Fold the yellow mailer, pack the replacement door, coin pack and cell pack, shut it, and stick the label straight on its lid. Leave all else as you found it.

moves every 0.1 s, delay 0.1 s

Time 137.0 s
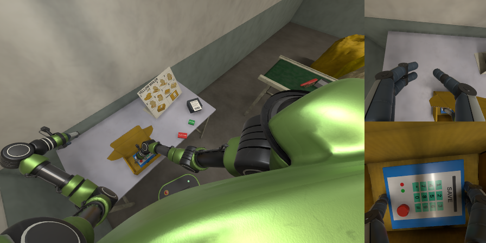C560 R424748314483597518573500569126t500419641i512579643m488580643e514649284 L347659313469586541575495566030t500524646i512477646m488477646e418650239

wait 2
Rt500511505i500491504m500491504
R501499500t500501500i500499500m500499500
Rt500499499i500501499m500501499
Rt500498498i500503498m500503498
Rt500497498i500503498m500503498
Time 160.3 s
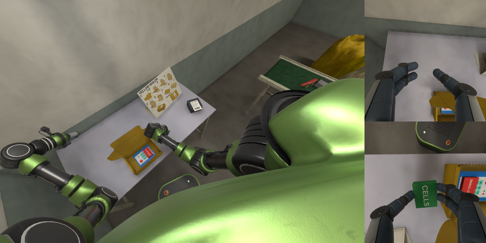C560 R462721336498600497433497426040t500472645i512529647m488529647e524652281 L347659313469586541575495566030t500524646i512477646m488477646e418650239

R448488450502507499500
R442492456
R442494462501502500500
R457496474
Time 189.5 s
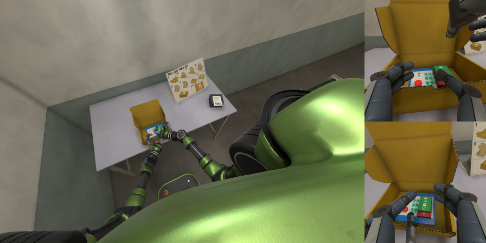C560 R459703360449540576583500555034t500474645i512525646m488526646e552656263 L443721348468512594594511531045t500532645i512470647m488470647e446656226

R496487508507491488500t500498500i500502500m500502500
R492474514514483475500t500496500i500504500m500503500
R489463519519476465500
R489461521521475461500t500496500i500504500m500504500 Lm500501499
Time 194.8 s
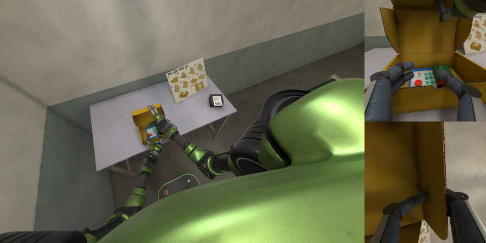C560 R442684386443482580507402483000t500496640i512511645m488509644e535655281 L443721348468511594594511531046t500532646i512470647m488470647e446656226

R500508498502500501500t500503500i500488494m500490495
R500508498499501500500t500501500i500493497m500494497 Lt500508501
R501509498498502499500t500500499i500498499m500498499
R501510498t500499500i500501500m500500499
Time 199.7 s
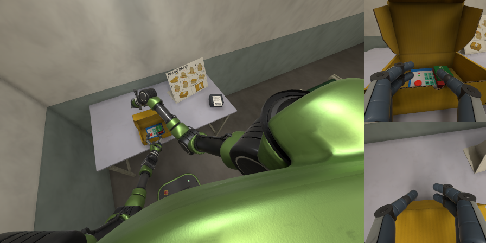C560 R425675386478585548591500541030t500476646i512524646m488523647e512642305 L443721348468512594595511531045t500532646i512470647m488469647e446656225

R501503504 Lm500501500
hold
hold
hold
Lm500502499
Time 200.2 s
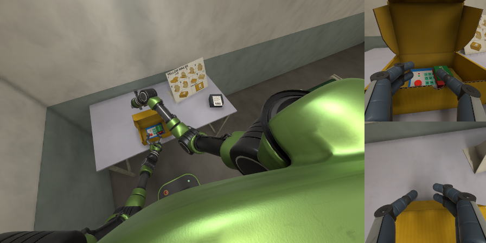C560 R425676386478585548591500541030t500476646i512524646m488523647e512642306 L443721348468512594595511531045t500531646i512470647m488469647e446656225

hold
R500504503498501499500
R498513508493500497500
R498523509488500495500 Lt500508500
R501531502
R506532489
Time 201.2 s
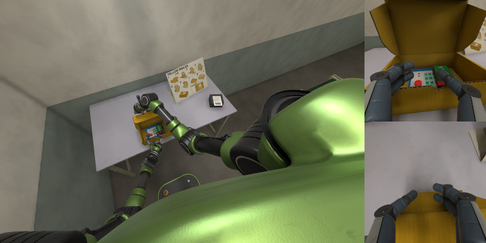C560 R429689378483590539591500541030t500476646i512524646m488523647e515645302 L443721348468512594594511531045t500531645i512470647m488470646e446656225

R517532462
R514535469 L500510494
R510528480 L502498493t500508501
R506519489 L504486489499498503500t500502500i500501499
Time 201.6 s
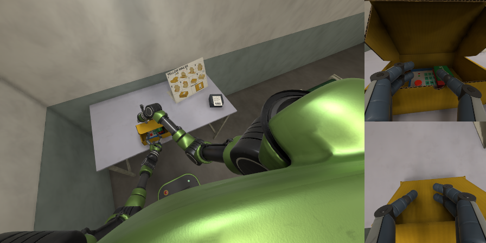C560 R433697367483590539591500541030t500476646i512524646m488523646e521649294 L443721348468512594594511531045t500532645i512470647m488470646e446656225

R503510495 L507481483t500492498i500507498m500505499
R502506496 L510478478t500480495i500514497m500512498
R502505495 L512481473t500471490i500521494m500520494
R502505495 L512485471t500502501i500498501m500499501
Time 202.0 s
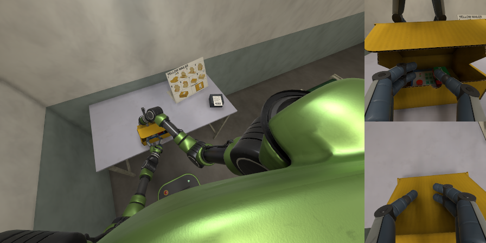C560 R435701364483591539591500541030t500476646i512524646m488522646e523651290 L446715340466512593594514532019t500517641i512482644m488481644e446655212

R502506496m500501501 L512488472t500505503i500497502m500498502
R502506497 L511488477499500499500t500510506i500493504
R502507498 L509486492497500496500
R501507498 L506484507495500493500t500499501i500502501m500502501
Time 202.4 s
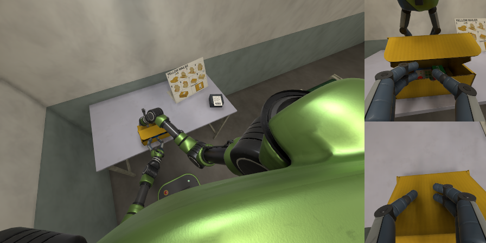C560 R435702364483591539591500541030t500476646i512524646m488523647e524651290 L449712333466513593594513532027t500522645i512478646m488478646e445654205

R501507497 L504482518494500490500t500497499i500503499m500503499
R502510496 L503480524493500489500t500491497i500508498m500508498
R503514494 L503478527493500489500t500484494i500514496m500513496
R505517492 L502481528493499490500t500481491i500517495m500516494
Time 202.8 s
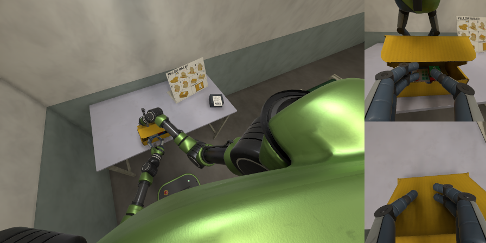C560 R434701366482589541591499541031t500476646i512524646m488525646e523651291 L451707338468525591595504532013t500514643i512483644m488485645e444654204

R506520490 L501492525t500486494i500514497m500512496
R506523489m500497502 L499505522498500497500t500511505i500494505m500492503
R506520490 L496516518i500485509
R506520489m500497502 L496517516i500481510
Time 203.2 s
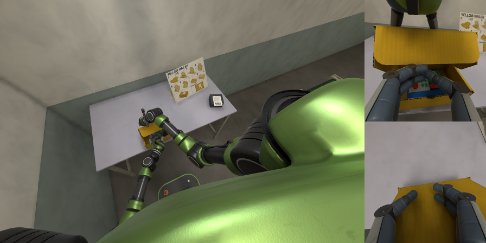C560 R434702365483590540591498542031t500476646i512524646m488524646e523651291 L451708342469531590594500533005t500513643i512494641m488487645e445655208

R507523487 L497516511i500479509m500495502
R505517489m500498501 L500516502i500485505m500498501
R505514488m500499499 L502514493t500501501i500498500
R506514486m500500499 L503509487i500506497
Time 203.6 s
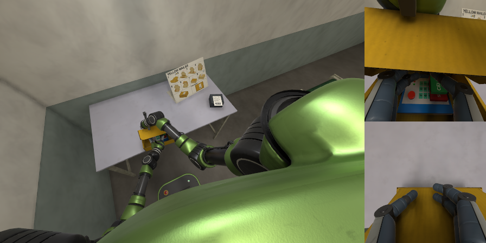C560 R437709360483591539591500541030t500476646i512524646m488522648e526652287 L450713344469530590595500533024t500519645i512474650m488482646e446655212

R506512488m500501499 L500503474499501500500i500508497
R505509491 L494496465498502499500t500502500i500504498m500498500
R504506492m500502500 L483491466495505499500
R503505493 L474488474493508498500
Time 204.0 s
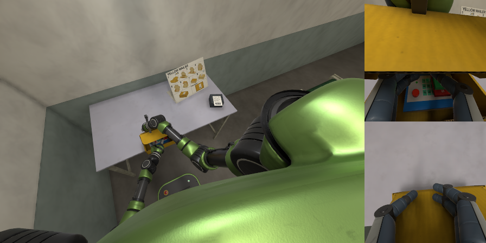C560 R438712358483591539591500541029t500476646i512524646m488521646e527652286 L449713337470532590595500531022t500520646i512481647m488482646e445655207

R503504493m500502500 L466487481490510498500t500502500i500498500m500497500
R503504494m500502500 L459487482487512498500t500502500m500498500
R503505494 L453486482484513498500t500503500i500496500m500497500
R503504493 L450486481483514498500i500496500
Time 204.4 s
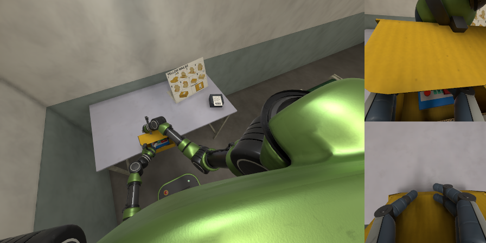C560 R439714356483591538591500540030t500476646i512524646m488523646e529653285 L439709331482542589598500520026t500522646i512480647m488479647e451653200

R503506493500500500500 L455488482485512498500i500496500
R503510493m500499500 L470492487490508499500i500496500
R503514494
R503517494 L496498498i500497500
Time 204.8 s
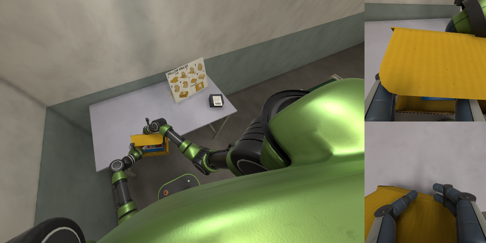C560 R440717354483591538591500540030t500476646i512524646m488523646e530653283 L426706325494556583600500507030t500524646i512477647m488477647e456654206

R503515494
R503511495
Li500499500
Rt500500499
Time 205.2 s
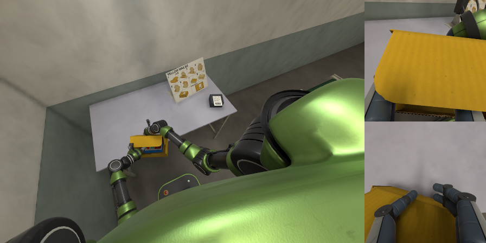C560 R440720353482591538592502540030t500476646i512524646m488523646e530653283 L426706325494556583600500507031t500524646i512476647m488477647e456654206

hold
hold
R501504499496499499500 L500495505495500500500i500500501
R501504502491500499500 L500491509490500500500i500501500
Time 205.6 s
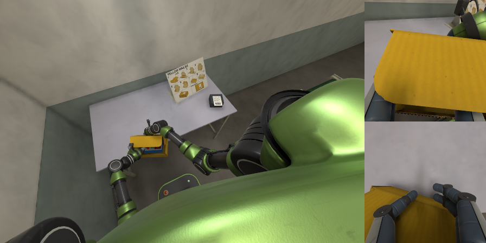C560 R440720353482591536592503540030t500476645i512524646m488523646e530653284 L426705325494556582600500507030t500524646i512476646m488477647e456654207

R500504505487500499500 L500487513486500500500
R500503506486500499500 L501487514484500500500
R500502506485499499500 L501487513484500500500
R500500506485499499500t500500501 L501487512484500500500
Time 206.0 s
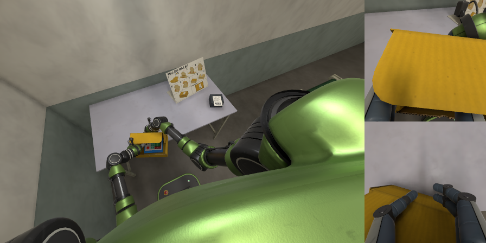C560 R440721354482596524592507539030t500476645i512524646m488523646e527652287 L426702328494567574600501507030t500524646i512476647m488477647e453655210

R500500507485500500500 L501487512484500500500i500501500
R501500509485500500500 L501488512485500499500
R501498520489500500500 L501491509489500499500
R500496529
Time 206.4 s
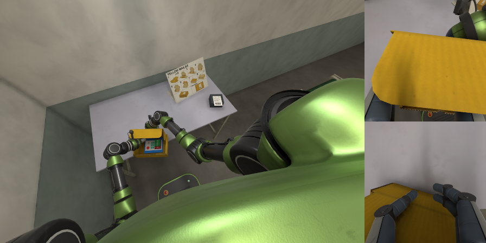C560 R440722356483598507592513537030t500476646i512524646m488523646e522649295 L426699332495579561600501507030t500524646i512477646m488477647e449656217

R500495526
R500496515
hold
hold
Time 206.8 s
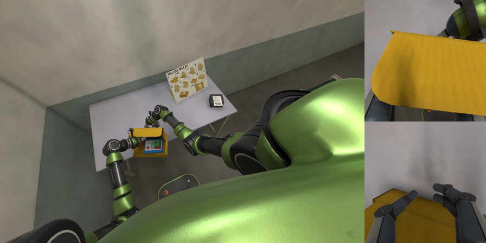C560 R440721363483598504592515537030t500476646i512524646m488523646e518645303 L426698332495581558600501507030t500524646i512477646m488477647e447656220

hold
L500500500
hold
hold
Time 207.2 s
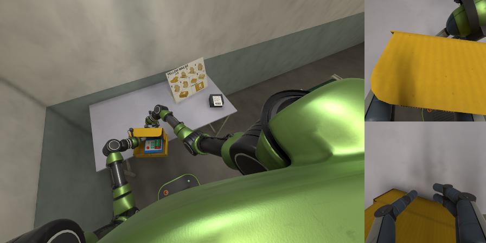C560 R440721364483598504592515537030t500476646i512524646m488523646e518644304 L426698332495581559600501507030t500524646i512477646m488477647e447656220

R501498498
R501498497
hold
hold
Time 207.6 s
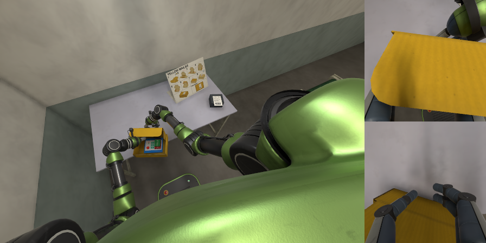C560 R440721363483598504592515537030t500476646i512524646m488523646e518645303 L426698333495581559600501507030t500524646i512477646m488477647e447656220

hold
R504498500t500502499
R523490504502498499500t500505499i500495500m500496500 Li500500501
R545481507505496497500t500505500
R563475510507494496500m500496500
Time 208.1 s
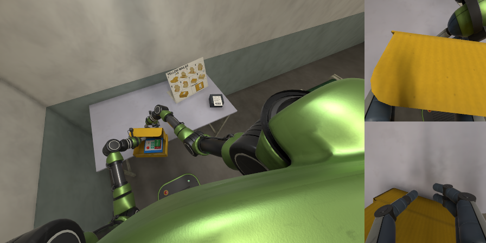C560 R441720363483598504592514537028t500477645i512523646m488522646e519645302 L426698332495581559600501507030t500524646i512477647m488477647e447656220

R571472511508493496500t500502500
R574472512508492496500t500508497i500494498m500494498
R574471511508492495500t500500499i500499500m500499500 Li500501499
R573472508509491495500t500499501
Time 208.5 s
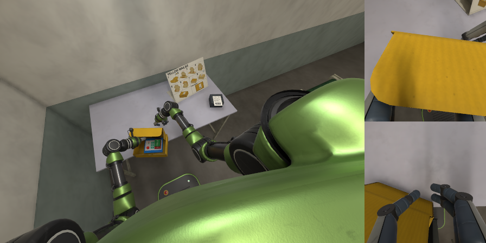C560 R462712367486598511589508545018t500482645i512518646m488518646e530651295 L425698333495581559600501507030t500524646i512477647m488477647e447656220

R571473500510491494500
R560478478512489493500t500498501
R547484455514487492500 Li500499500
R531491435515485491500
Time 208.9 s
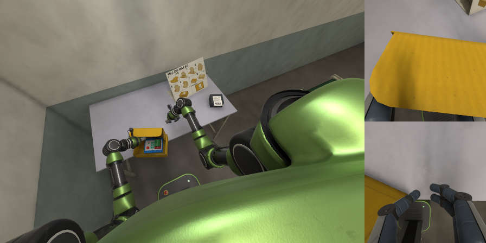C560 R486702367490597523583496555019t500481646i512518646m488517646e541655281 L425698332495581559600501507029t500524646i512478646m488477647e447656220

R519495425516485491500
R510499421516485491500
R504503420516485491500
R498508421516484491500
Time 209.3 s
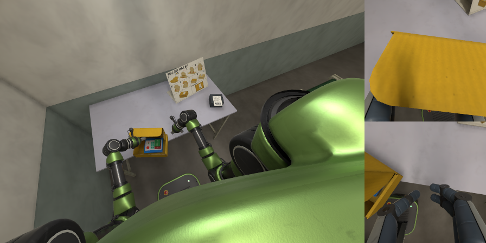C560 R493701344494592538572477566019t500481645i512518646m488517646e553655258 L425698333495581559600501507030t500524646i512477647m488477647e447656221

R491514423517483491500
R484519426517483492500
R478523430518483492500
R474526434518483492500
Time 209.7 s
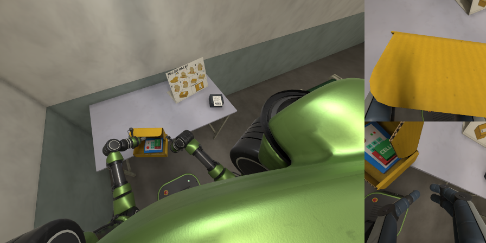C560 R489705320495584554556457571019t500481645i512518646m488517646e573650252 L425698333495581559600501507030t500524646i512477647m488477647e447656221

R470529436517482492500
R461532444516483493500
R452535453515484493500
R442537466513486494500
